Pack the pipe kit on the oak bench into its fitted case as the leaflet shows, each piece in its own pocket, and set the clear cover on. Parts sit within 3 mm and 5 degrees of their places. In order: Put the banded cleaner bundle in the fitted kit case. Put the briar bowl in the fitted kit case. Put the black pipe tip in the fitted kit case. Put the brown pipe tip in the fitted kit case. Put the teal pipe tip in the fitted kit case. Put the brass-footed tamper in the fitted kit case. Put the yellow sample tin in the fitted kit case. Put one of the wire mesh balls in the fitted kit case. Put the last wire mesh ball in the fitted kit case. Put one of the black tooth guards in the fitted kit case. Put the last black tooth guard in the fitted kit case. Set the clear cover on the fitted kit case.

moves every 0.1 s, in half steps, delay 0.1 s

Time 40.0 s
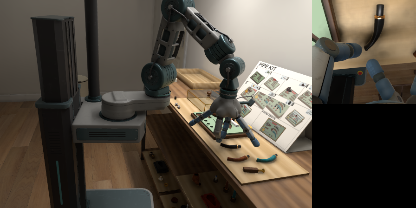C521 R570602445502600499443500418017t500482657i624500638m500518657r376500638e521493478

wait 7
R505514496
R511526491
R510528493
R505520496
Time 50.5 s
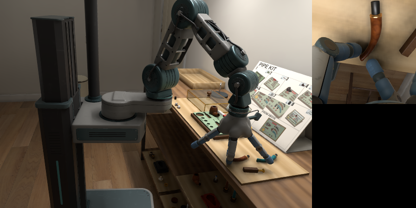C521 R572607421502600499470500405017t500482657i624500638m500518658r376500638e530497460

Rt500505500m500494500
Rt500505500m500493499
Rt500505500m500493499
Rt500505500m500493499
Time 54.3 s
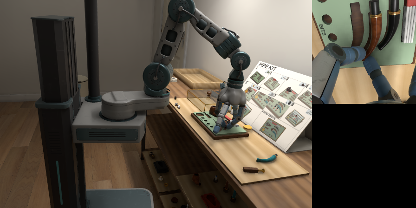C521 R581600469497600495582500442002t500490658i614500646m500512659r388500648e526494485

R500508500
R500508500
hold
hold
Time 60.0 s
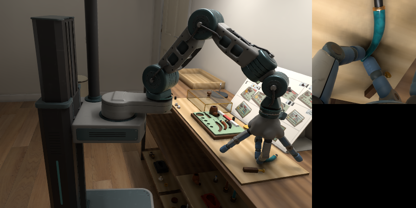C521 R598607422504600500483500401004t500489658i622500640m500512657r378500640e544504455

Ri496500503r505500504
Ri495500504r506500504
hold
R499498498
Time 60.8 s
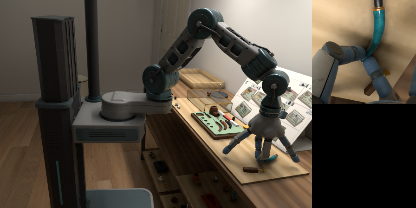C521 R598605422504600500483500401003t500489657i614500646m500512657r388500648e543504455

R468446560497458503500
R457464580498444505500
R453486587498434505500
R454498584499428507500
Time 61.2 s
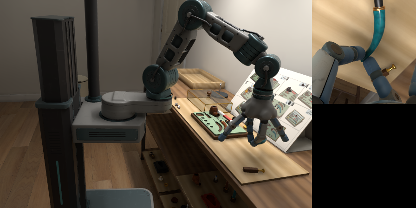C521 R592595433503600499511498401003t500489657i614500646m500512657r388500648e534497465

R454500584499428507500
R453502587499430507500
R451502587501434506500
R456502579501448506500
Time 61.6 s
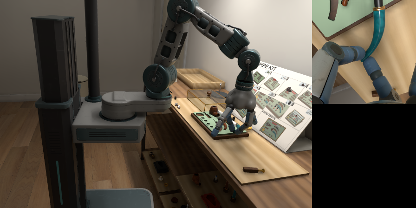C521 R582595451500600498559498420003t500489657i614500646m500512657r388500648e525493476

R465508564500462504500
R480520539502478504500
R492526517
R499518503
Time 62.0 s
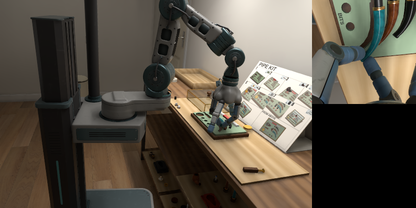C521 R575597465498600497581500441003t500489657i614500646m500512657r388500648e518492482

R500506500
hold
hold
R501502497500498500500
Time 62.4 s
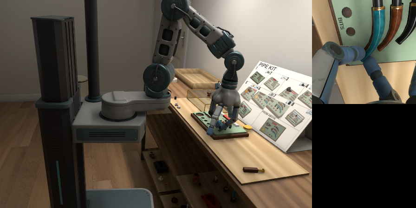C521 R574599465497600498581501441003t500489657i614500646m500512657r388500648e520492482

R501506497
R501508497
R502510499
R500508500
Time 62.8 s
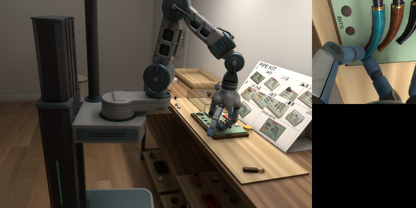C521 R575601465497600498582501442003t500489657i614500646m500512657r388500648e521492481

R498508501
hold
hold
Rt500502499m500496498
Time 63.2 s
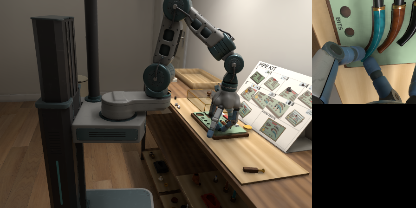C521 R575602465497600498582501442003t500489657i614500646m500512657r388500648e522492481

Rt500501500m500499500
Rt500499500m500501500
Rt500496500m500504500
Rt500494500m500506500
Rt500493500i505500496m500507500r494500496
Rt500493501i507500494m500507501r492500494
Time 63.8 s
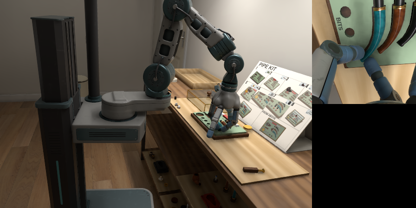C521 R574602465497600498582501442008t500487657i614500646m500514656r388500648e522492481

Rt500494501i508500494m500506501r491500493
Ri506500495m500505502r493500494
Rt500499500m500501500r495500496
R500500500t500503499i498500501m500497499r501500501
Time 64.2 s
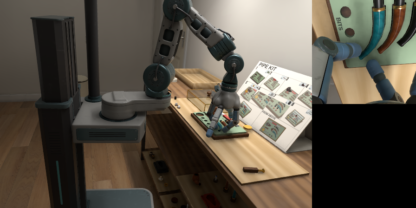C521 R574602465497600498582501442019t500481657i622500640m500519656r379500641e522492481

R500494500i496500503r505500504
R500486500i495500505r507500505
R495478498i494500505r506500505
R488478497t500497501i504500496m500503501r494500495
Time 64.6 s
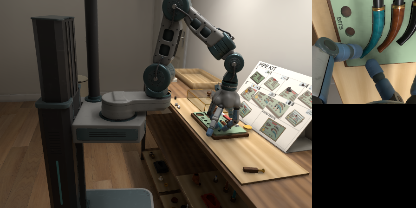C521 R574600465497600498582501442014t500484656i620500642m500516656r382500643e521492481

R489486496t500500501i504500497m500499500r495500496
Rt500501500i499500500r499500500
R500500500i494500505r505500504
Rt500499501i503500497m500503502r497500497
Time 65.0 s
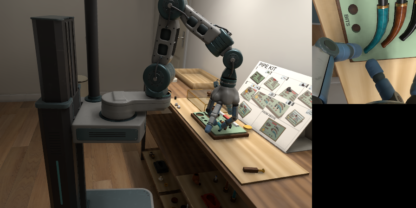C521 R573597464497600498582501442014t500483657i621500641m500516656r379500641e517492482

R499496498i506500495m500502502
R502480490500498500500
R506466475499494498500t500493500m500507500
R515474441496486486500t500482500m500518500
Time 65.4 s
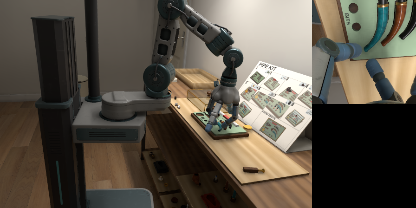C521 R573596463497600498582501443016t500482658i623500639m500518658r377500639e516491482

R524490406491476471500t500471500m500529500
R526500387483468457500e468498482
R525502384479462453500e469500479
R527500385485460476500
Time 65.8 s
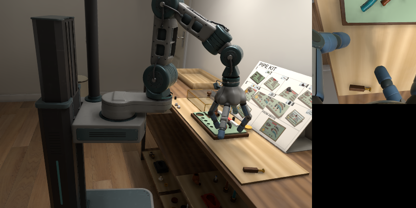C521 R578593446517598492588481457068t500456658i624500638m500542658r376500638e511491478

R533498382495460509500
R537502383505462535500
R535508388510466548500
R528524406508474538500
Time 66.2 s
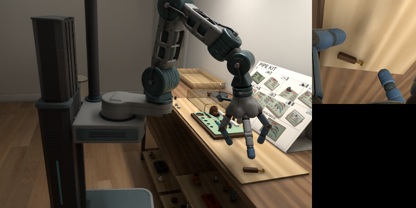C521 R584592421518598495597481486077t500452658i624500638m500548658r376500638e521493461

R522542431505484520500
R512542462501492506500
R505536482498496501500
R500520496
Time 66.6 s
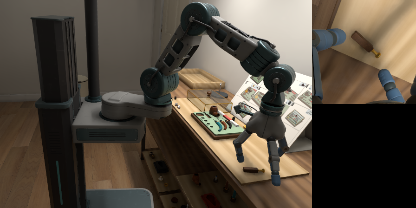C521 R589599406499600501600501500077t500452658i624500638m500548658r376500638e537501443

R500506500499500498500
hold
R500500500
R499502503
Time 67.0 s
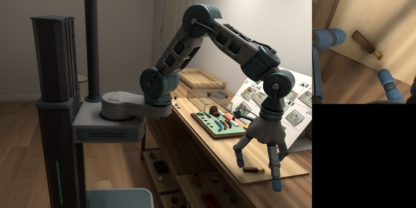C521 R589602405500600500600500501077t500452658i624500638m500548658r376500638e538502442

R500512509
R502522514
R503526512
R501522506
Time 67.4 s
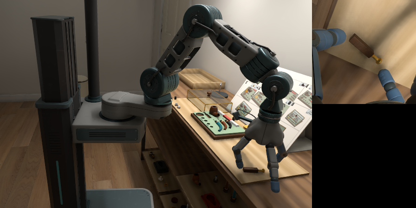C521 R589604407500600500600500501077t500452658i624500638m500548658r376500638e539502443

R499514503
hold
hold
Rt500505500m500495500
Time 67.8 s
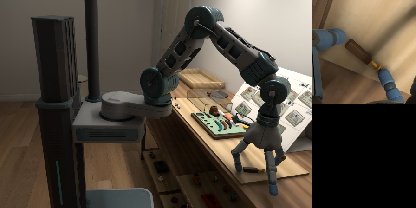C521 R589607407500600500600500500077t500452658i624500638m500548657r376500638e540503442

hold
R500500500t500505500
Rt500506500m500495500
Rt500506500m500495500
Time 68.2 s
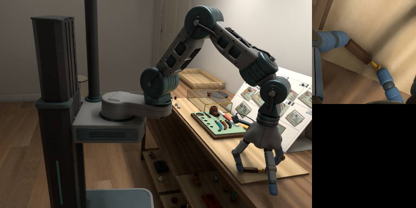C521 R589607408500600500600500501068t500457658i624500638m500544658r376500638e540503443

Rt500506500m500495500
Rt500502499m500497499r500500501
Ri497500503m500496499r502500502
Ri495500505r504500504
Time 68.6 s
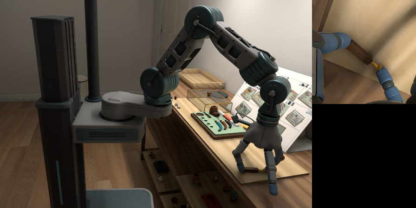C521 R589607407500600500600500501064t500460658i624500638m500543658r376500638e540503443

Rr506500505
Ri498500502
hold
Rr502500502
hold
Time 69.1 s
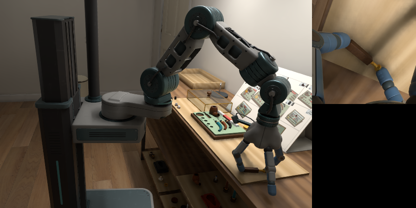C521 R589607407500600500600500501064t500459657i619500642m500543658r382500643e540503442

R500496500
R500490500r499500499
R499472503500498500500r497500498
R499454512500492500500
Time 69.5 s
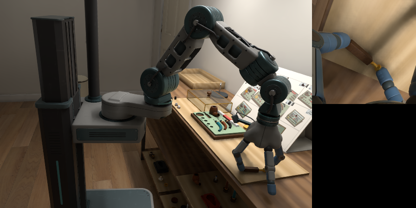C521 R589607407500600500600500501064t500459657i619500642m500543658r383500644e540502443

R493442543500480500500
R484442577500466500500
R478462604500452500500
R474484614501442502500
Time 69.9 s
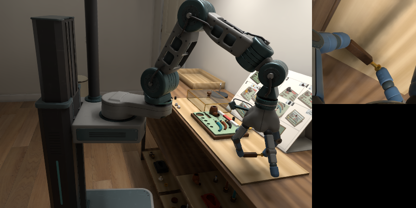C521 R587595416501600500599499515064t500459657i619500642m500543658r381500643e533497451

R474498619501434502500
R474500619501428502500
R473500617501424502500
R475500616501424502500
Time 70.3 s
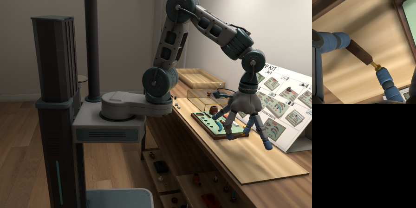C521 R582594441500600500581500559064t500459657i619500642m500543658r381500642e523493464

R475500616501424502500
R475500616501424502500
R474500619501426502500
R474500619501430502500
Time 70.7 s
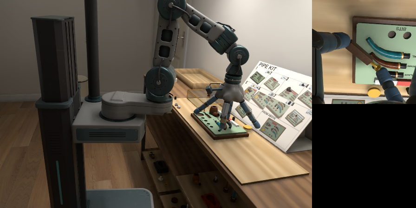C521 R577594466500600499536501593064t500459657i619500642m500542658r381500642e515491473

R474500619501436502500
R474502614503442501500e487500534
R479512599503456501500
R485522579502470499500
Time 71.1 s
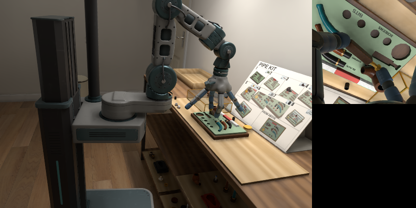C521 R571594491500600499488501599064t500459657i619500642m500542658r381500642e511491480

R492530545500482500500
R495532518
R498520501
R499506498502500499500
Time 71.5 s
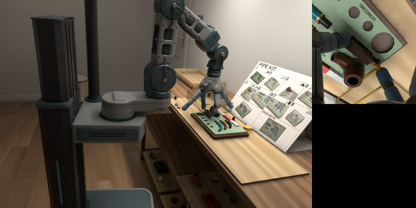C521 R569600502499600499473501596064t500459657i619500642m500542658r381500642e514491485

hold
R502500499
hold
R503502501
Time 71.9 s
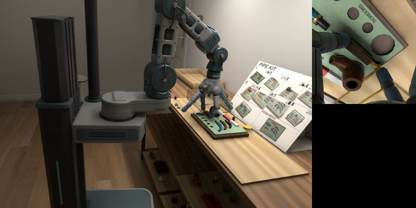C521 R569601502500600500473500596064t500459657i619500642m500542658r381500642e514491485

R501504502
R501506502
R500506500
R500504500
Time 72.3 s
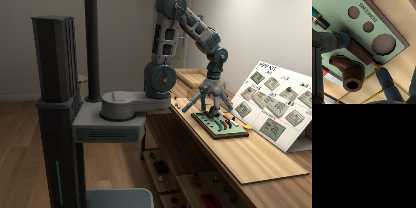C521 R569601503500600500473500596064t500459657i619500642m500542658r381500642e515491485

R500502500
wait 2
Rt500501500m500498500
Rt500500501m500499500
Rt500498500m500502500
Rt500497500m500503500
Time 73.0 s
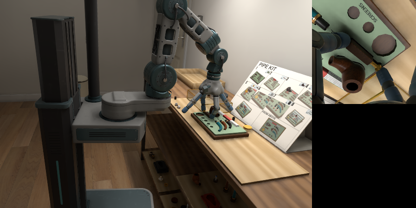C521 R569602503500600499473501596065t500459658i619500642m500543658r381500642e516491486

hold
Rm500501500
Rt500498500
Rt500498500
Rt500498500
Rt500498500
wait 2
